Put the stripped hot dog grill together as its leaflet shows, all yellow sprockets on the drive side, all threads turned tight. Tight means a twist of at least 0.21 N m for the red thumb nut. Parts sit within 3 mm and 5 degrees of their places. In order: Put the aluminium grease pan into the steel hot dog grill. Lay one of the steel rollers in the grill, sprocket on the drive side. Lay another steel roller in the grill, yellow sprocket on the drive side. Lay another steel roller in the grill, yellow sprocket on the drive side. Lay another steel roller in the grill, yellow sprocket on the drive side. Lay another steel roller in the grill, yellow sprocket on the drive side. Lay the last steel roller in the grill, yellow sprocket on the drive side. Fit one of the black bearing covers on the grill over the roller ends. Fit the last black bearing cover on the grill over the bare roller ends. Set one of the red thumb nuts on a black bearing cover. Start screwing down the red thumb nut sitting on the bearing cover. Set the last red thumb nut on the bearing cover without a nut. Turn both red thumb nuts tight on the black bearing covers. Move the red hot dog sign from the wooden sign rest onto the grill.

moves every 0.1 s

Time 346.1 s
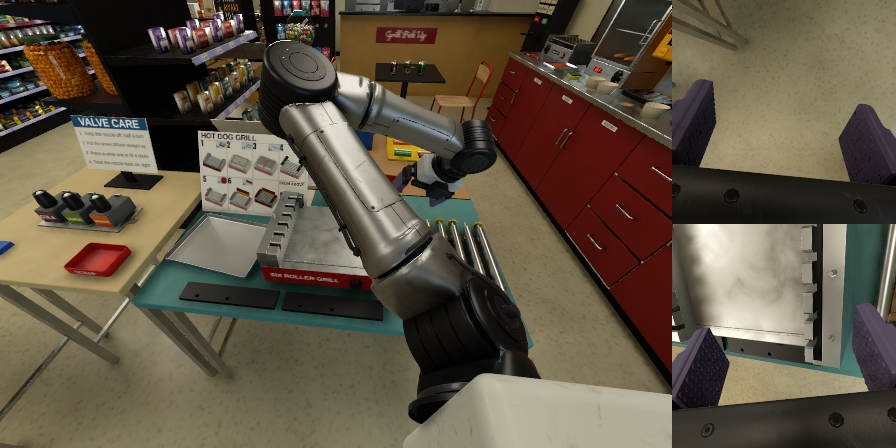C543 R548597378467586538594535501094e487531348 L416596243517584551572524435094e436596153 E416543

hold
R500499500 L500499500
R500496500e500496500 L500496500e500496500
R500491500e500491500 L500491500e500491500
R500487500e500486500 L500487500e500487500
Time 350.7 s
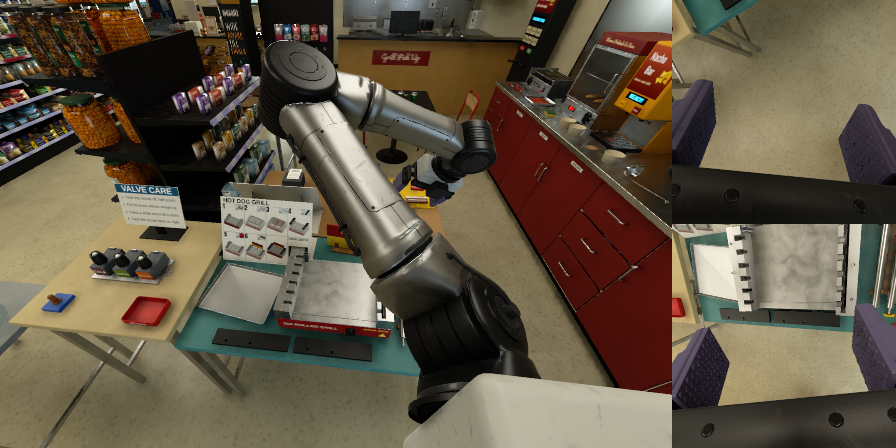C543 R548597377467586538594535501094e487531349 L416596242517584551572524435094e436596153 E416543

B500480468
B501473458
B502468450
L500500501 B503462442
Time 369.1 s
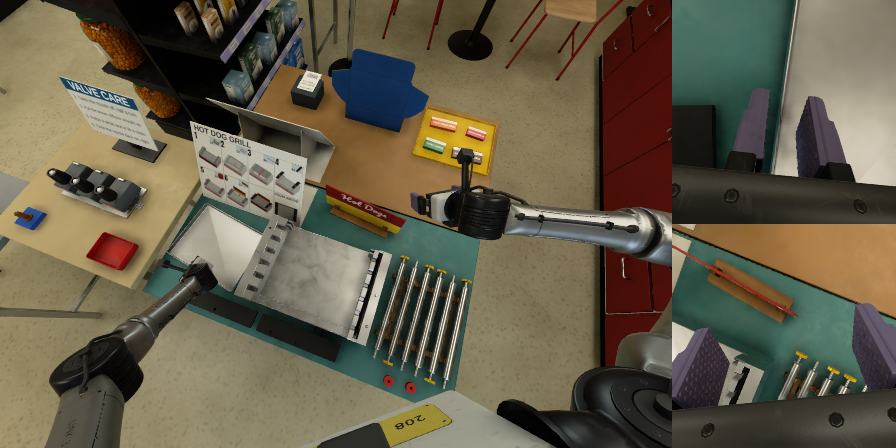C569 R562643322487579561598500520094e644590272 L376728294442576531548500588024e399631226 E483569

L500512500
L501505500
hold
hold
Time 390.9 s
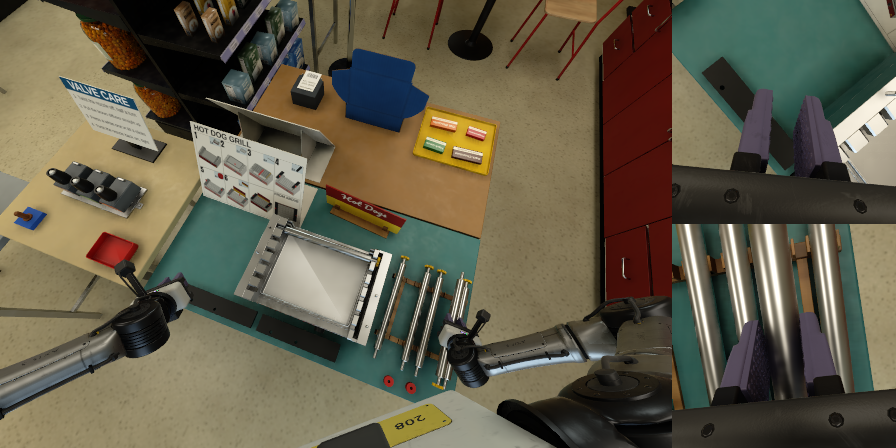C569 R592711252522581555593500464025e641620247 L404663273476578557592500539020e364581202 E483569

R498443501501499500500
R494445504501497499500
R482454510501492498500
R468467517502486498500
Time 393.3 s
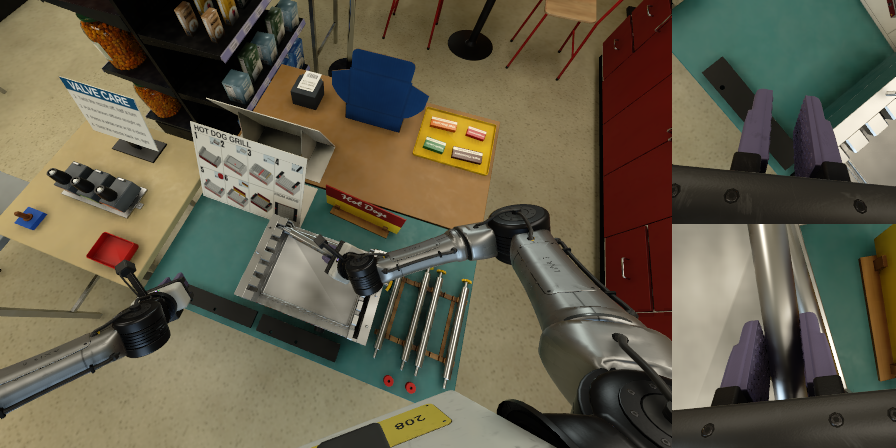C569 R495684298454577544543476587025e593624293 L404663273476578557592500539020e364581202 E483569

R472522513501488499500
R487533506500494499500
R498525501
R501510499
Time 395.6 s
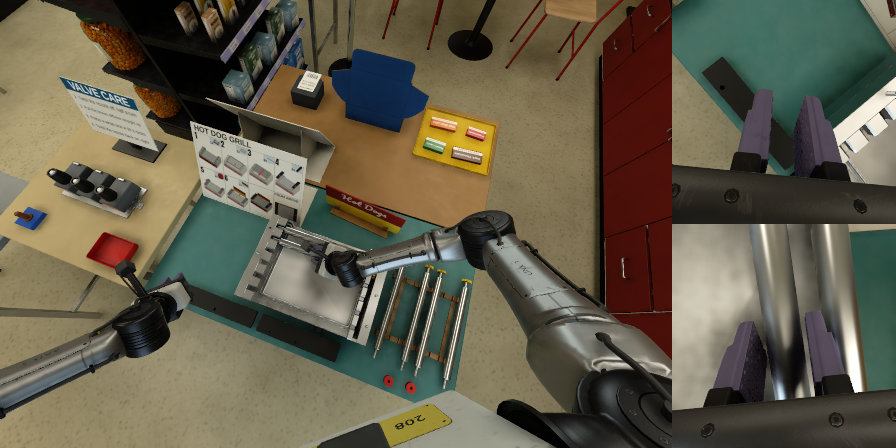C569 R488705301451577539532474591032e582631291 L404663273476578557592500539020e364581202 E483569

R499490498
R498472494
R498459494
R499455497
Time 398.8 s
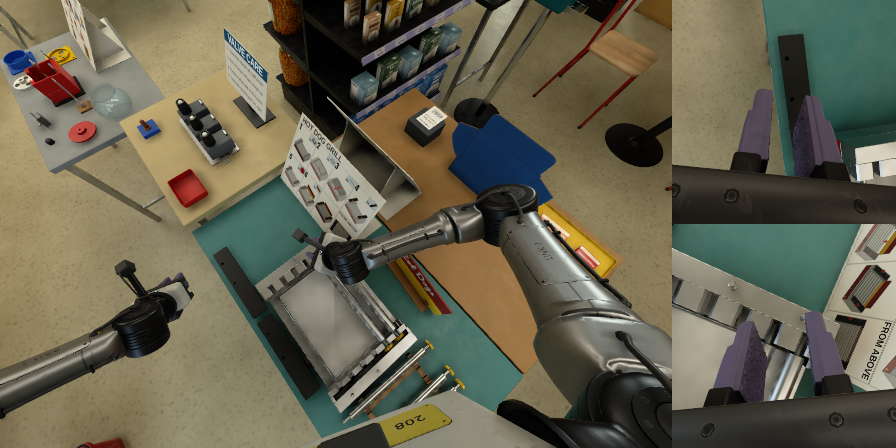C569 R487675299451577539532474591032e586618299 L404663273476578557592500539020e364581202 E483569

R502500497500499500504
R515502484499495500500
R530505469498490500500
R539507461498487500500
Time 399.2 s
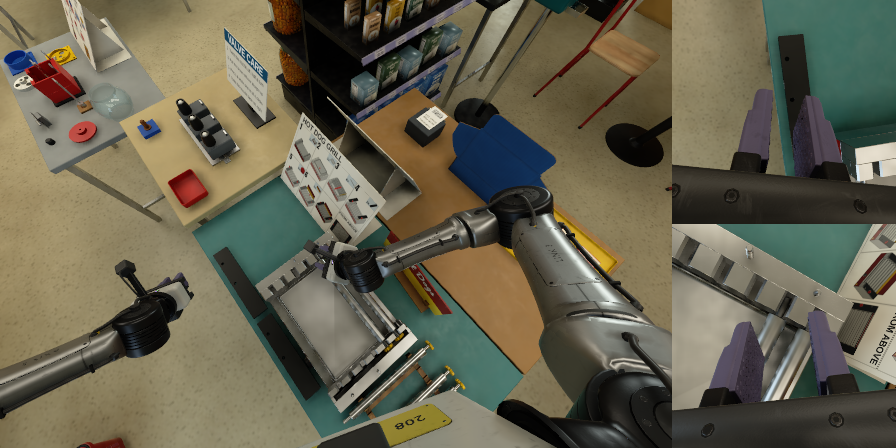C569 R495677290447578533523476594036e593618298 L404663273476578557592500539020e364581202 E483569

R539507461498487500500
R537506462497487500500
R537506461497487500500
R538506461498487500500
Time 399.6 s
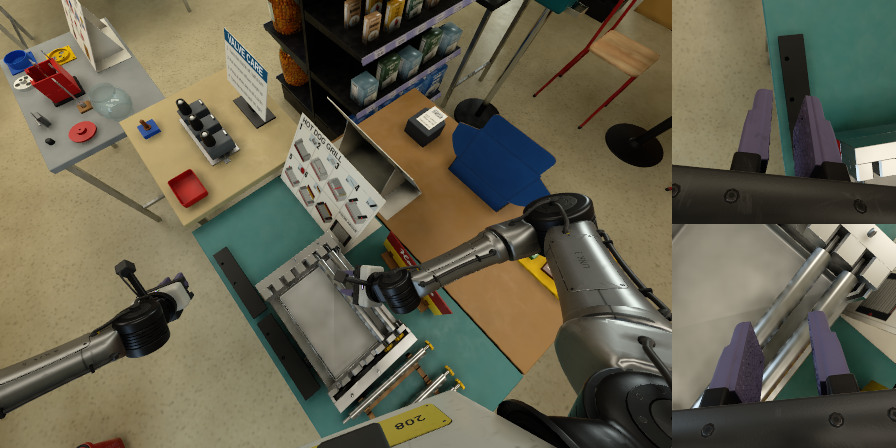C569 R511679273442579520505479598036e608615293 L404663273476578557592500539020e364581202 E483569

R538506461498487500500
R538506461497487500500
R538506461497487499500
R538506461497487499500
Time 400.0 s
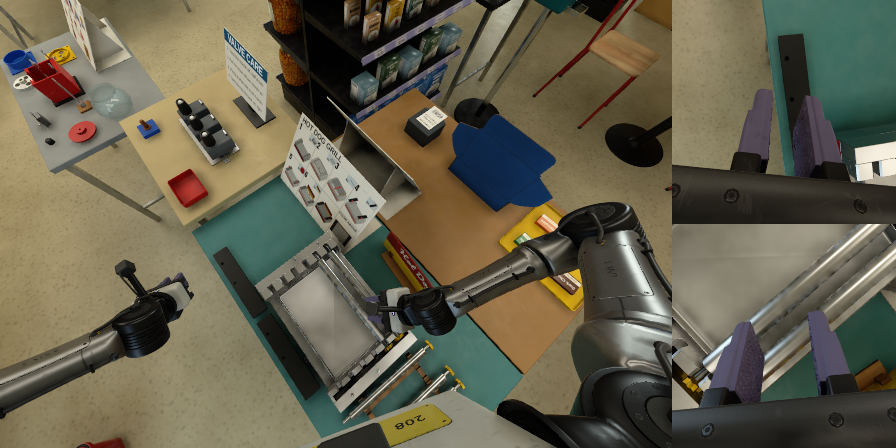C569 R526681259440580508488482598036e622611286 L404663273476578557592500539020e364581202 E483569

R538506461497487499500
R539506461497487498500
R539506461497487498500
R539506461497487499500
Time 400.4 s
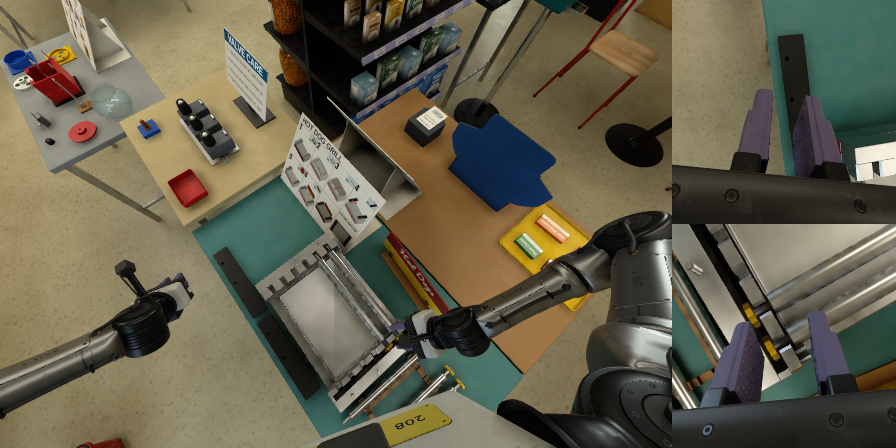C569 R545684240442581491467487593036e632606279 L404663273476578557592500539020e364581202 E483569

R539507461497487499500
R539509461497487498500
R536514464497487498500
R527527472497488498500
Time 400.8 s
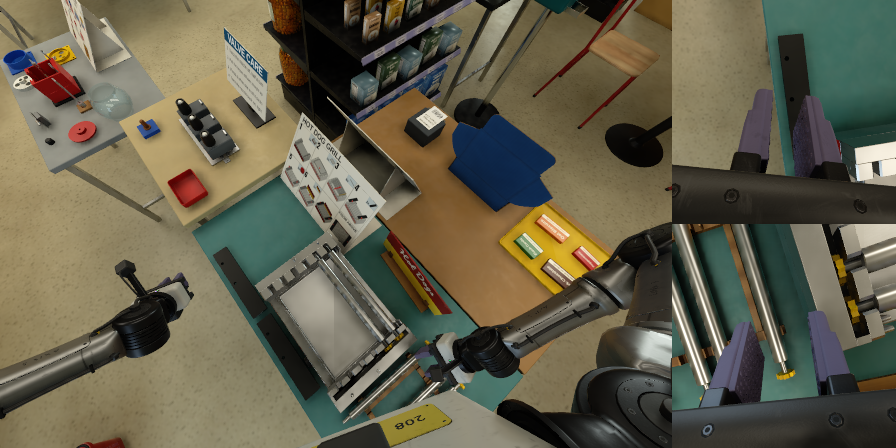C569 R560689225447581477450491586036e639602273 L404663273476578557592500539020e364581202 E483569

R518541482497490498500
R508550492498492499500
R502549497499493499500
R500531499499496499500
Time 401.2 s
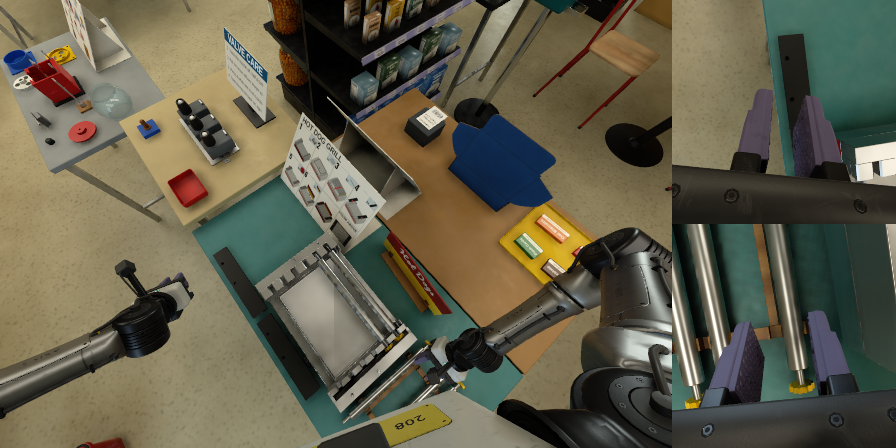C569 R564709221451581469440494580036e631613274 L404663273476578557592500539020e364581202 E483569

R500511501
hold
R501500500
R496502498
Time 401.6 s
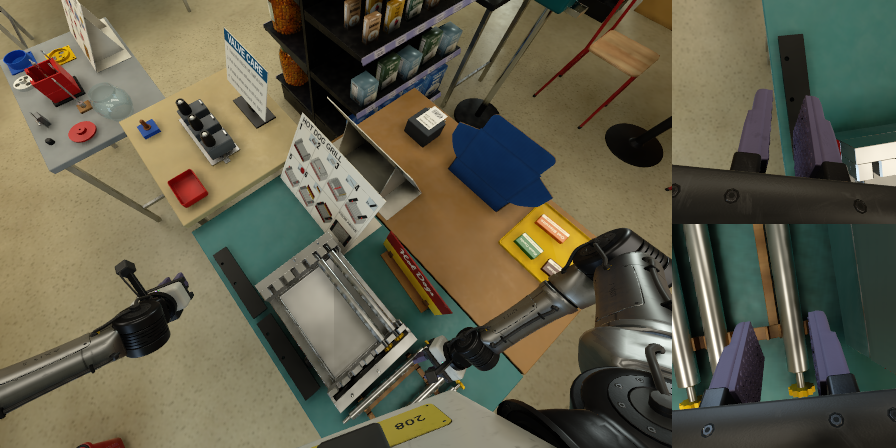C569 R564710221451582469440495580036e630615274 L404663273476578557592500539020e364581202 E483569

R483511489499500499500e485519499
R469521479498500498500e470535498
R460526472498499498500e461542496
R461526473498499498500
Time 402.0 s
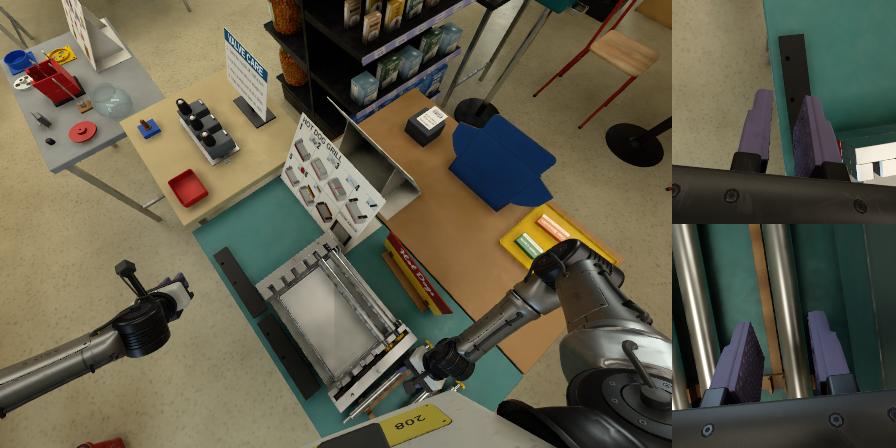C569 R553717214453582467440497580036e619627273 L404663273476578557592500539020e364581202 E483569

R468525478
R475524483499500499500
R483522488
R490519493500500499464
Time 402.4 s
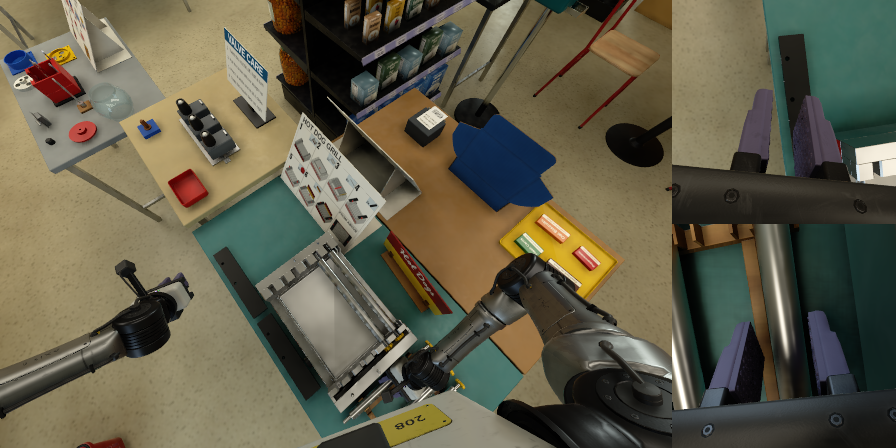C569 R541729206455582465439500579036e606639269 L404663273476578557592500539020e364581202 E483569

R496512497
R499505499500500500500
hold
hold
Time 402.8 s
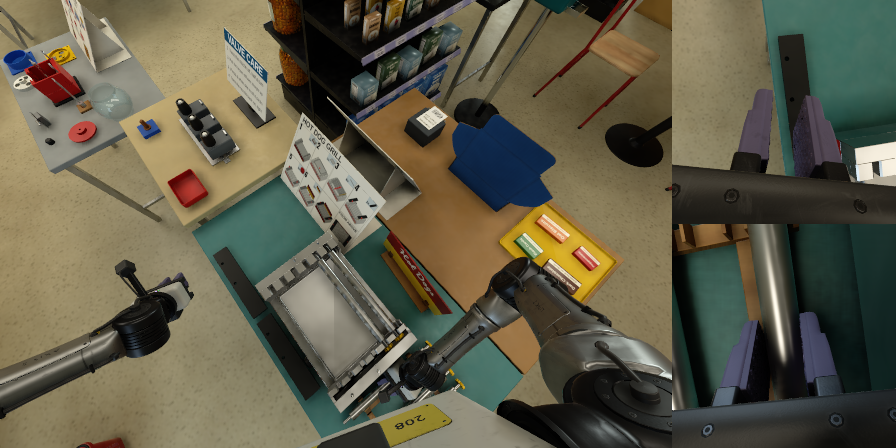C569 R540731205455582465439500579025e604641267 L404663273476578557592500539020e364581202 E483569

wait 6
R501500499
hold
hold
R501494499
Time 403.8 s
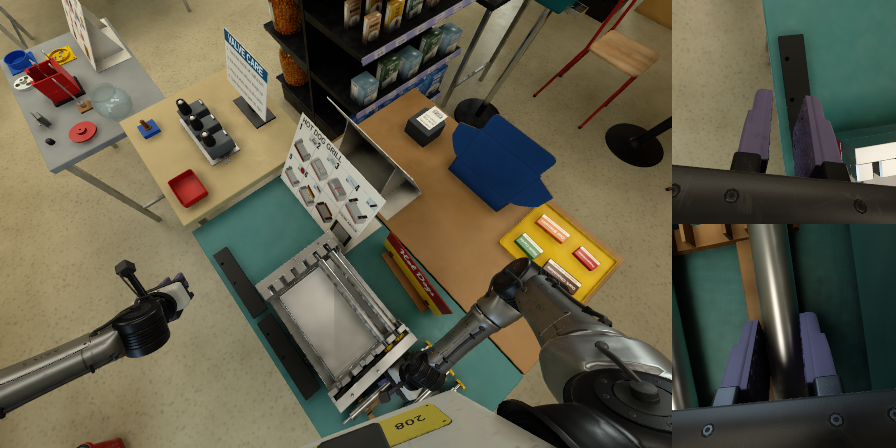C569 R540731205455582465439500580025e604641267 L404663273476578557592500539020e364581202 E483569

R501485499
R501468500
R499454501
R500446501e514481516
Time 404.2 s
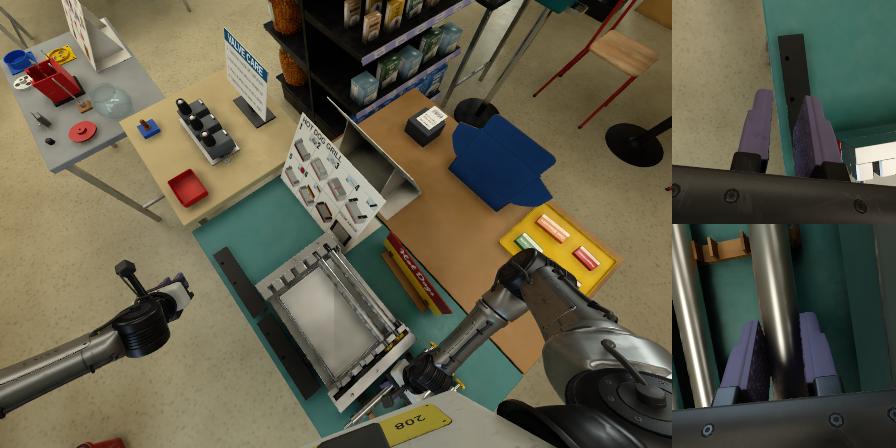C569 R541721205455582465439500579025e607636273 L404663273476578557592500539020e364581202 E483569

R500445500
R500445500
R497448502500502501500
R492454510500508501500
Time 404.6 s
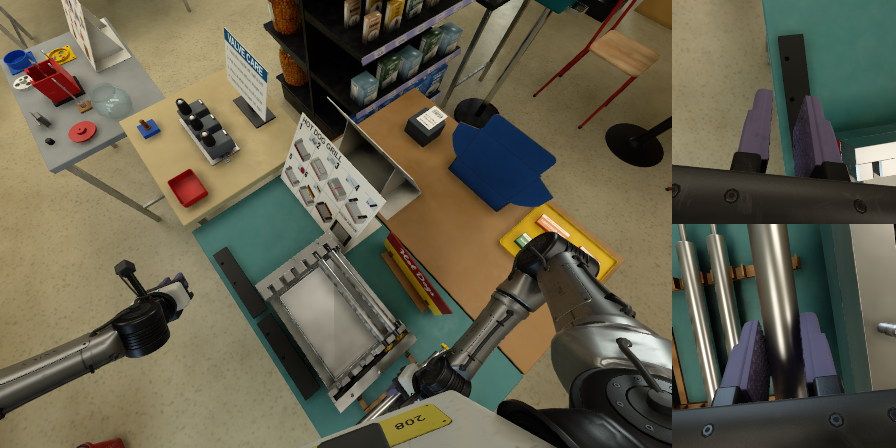C569 R541698205455582466439500580025e612628278 L404663273476578557592500539020e364581202 E483569

R488463517500514500500
R484476523500517500500
R482488524500518500500
R483495524500518501500
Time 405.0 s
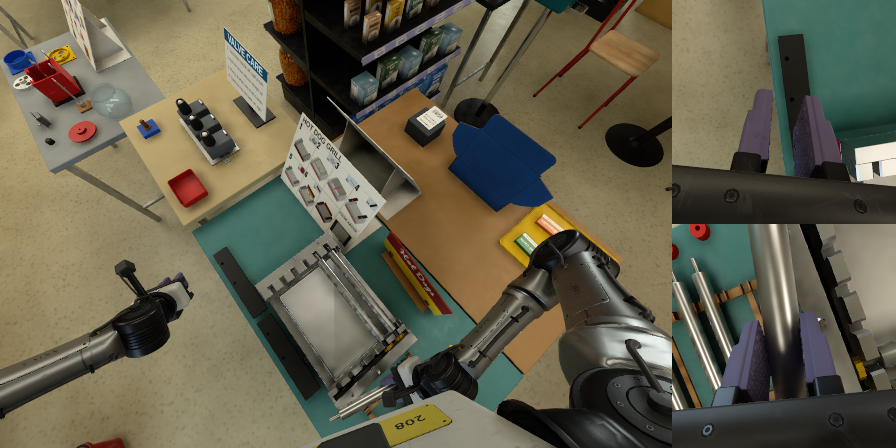C569 R535685213449582476457500590025e617625277 L404663273476578557592500539020e364581202 E483569

R483498524500519501500
R483499525500519500500
R483500526500519500500
R484499525500518500500
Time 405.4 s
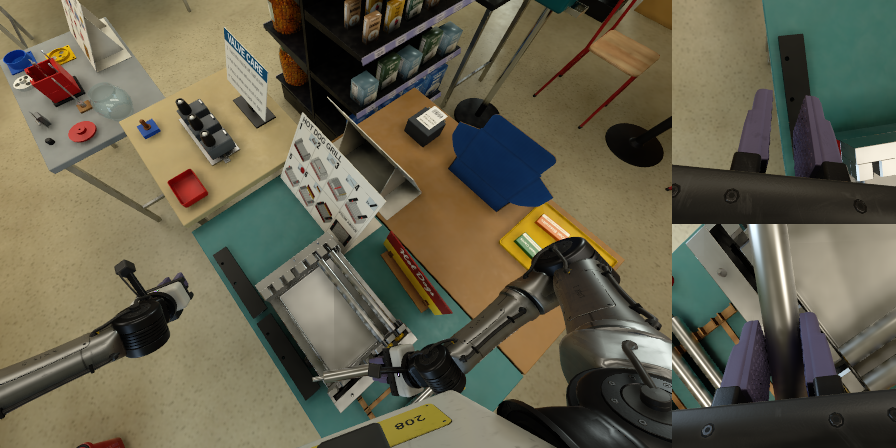C569 R527684225443582492487500599025e618627274 L404663273476578557592500539020e364581202 E483569

R484499525500518500500
R484499525500519500500
R484499525501519500500
R485499525501519500500
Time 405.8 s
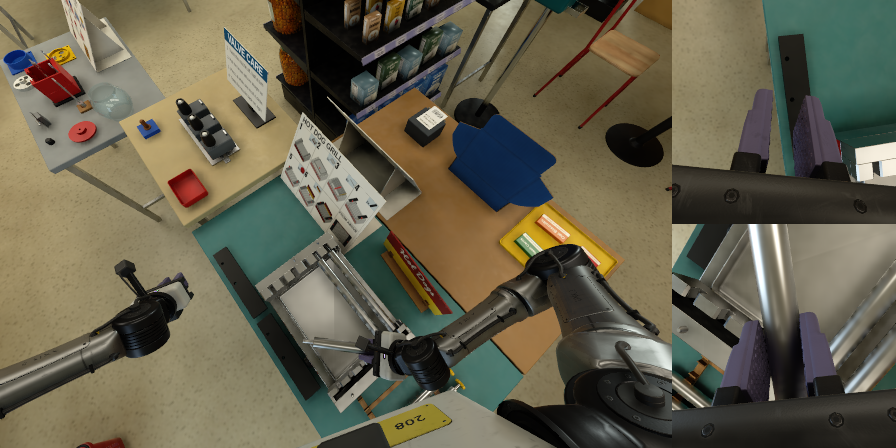C569 R521684234443582506511501599025e616631272 L404663273476578557592500539020e364581202 E483569

R484499525500518500500
R484499525500518500500
R484499525500518500500
R485499524501519500500
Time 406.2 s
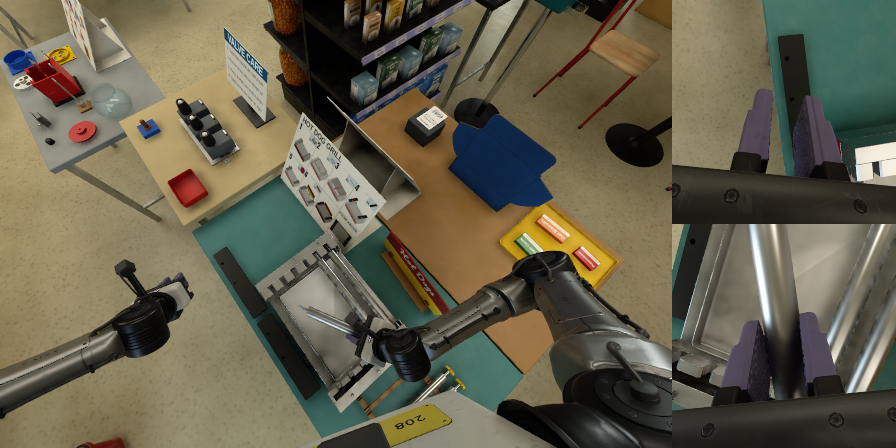C569 R513684246448582523540500592025e611636270 L404663273476578557592500539020e364581202 E483569

R485499524501519500500
R485498524500518501500
R485499525500518500500
R486503525500519500500
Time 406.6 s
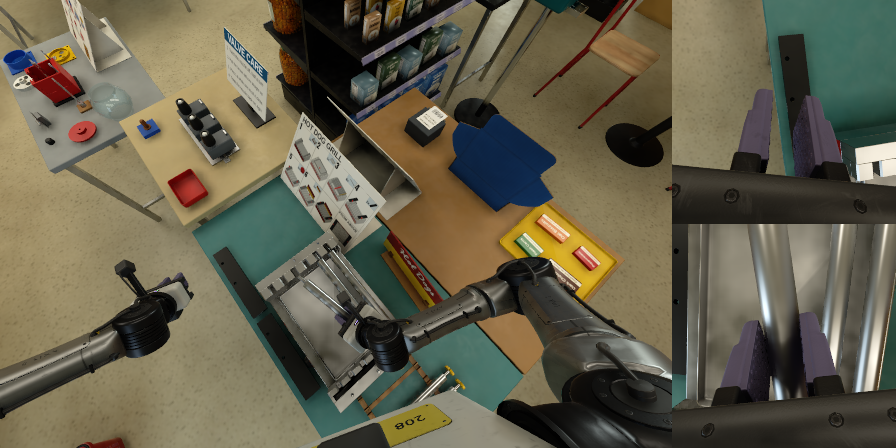C569 R507683256456582536564500577025e604641268 L404663273476578557592500539020e364581202 E483569

R486509522500518500500
R490523516500512500500
R495532509501506500500
R499524503
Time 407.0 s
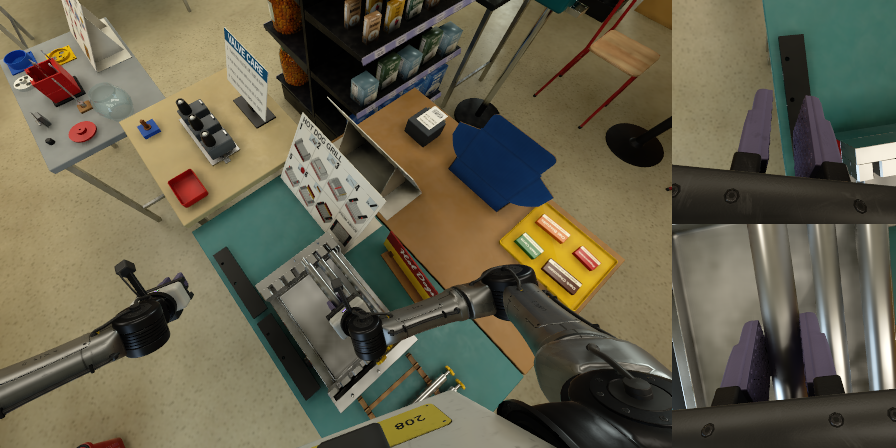C569 R502692264464582545577500563025e597645265 L404663273476578557592500539020e364581202 E483569

R501508499500501500500
R500500500
hold
R500500500
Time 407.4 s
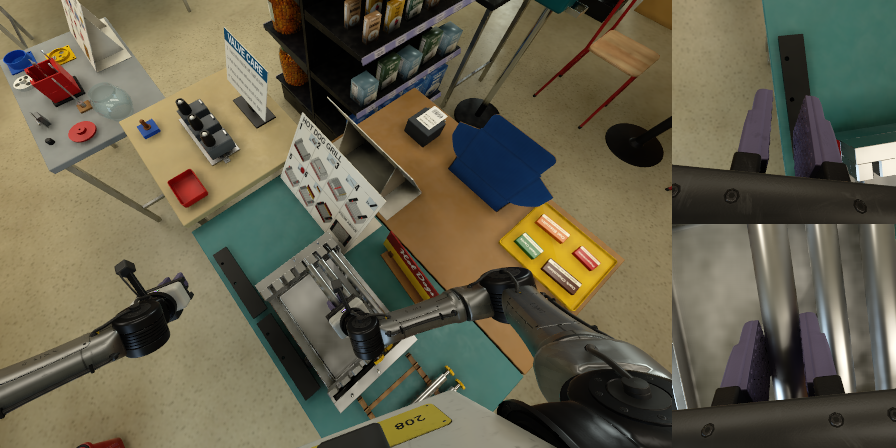C569 R502695264464582545578500563025e597646265 L404663273476578557592500539020e364581202 E483569

R500505500
R500511500
R500514500
R500515500499499500500
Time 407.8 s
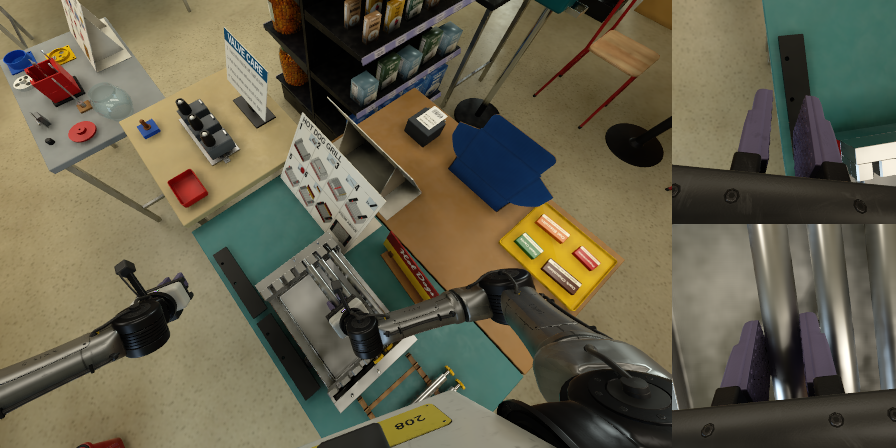C569 R502698264464582545578500563025e597646264 L404663273476578557592500539020e364581202 E483569

R500516500
R500516500
R501510499
hold
